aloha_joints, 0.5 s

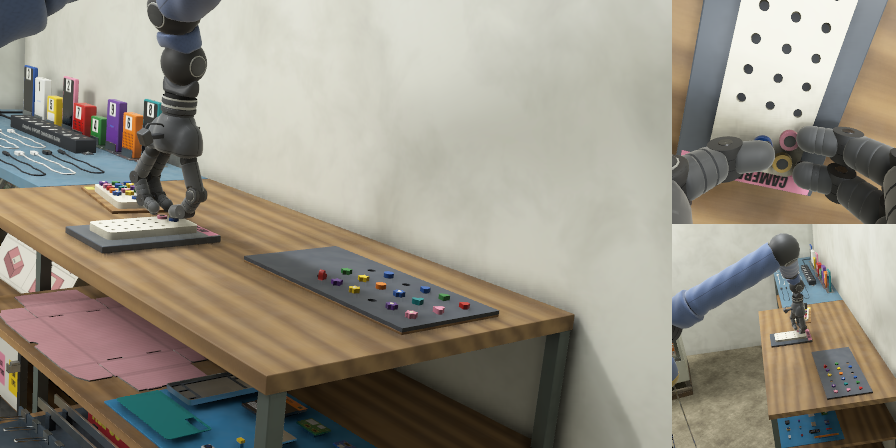R joints -41 126 20 103 -53 20 88, 713 -560 36, 6 5 -100, 75 66 8, 15, tips 0 -19 159, 15 19 162, -15 18 160. Torso joints 613. Base. Camera -1001 -502 429, 95 -20 -22, -18 -98 9
[-0.714, 2.196, 0.346, 1.804, -0.932, 0.341, 1.537, 0.10, 0.000, -0.019, 0.159, 0.015, 0.019, 0.162, -0.015, 0.018, 0.160, 0.613, 0.000, 0.000, 0.000]

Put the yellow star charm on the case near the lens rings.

[-0.550, 2.142, 0.227, 1.838, -0.984, 0.375, 1.225, 0.11, 0.000, -0.020, 0.159, 0.015, 0.019, 0.161, -0.015, 0.018, 0.160, 0.613, 0.000, 0.000, 0.000]
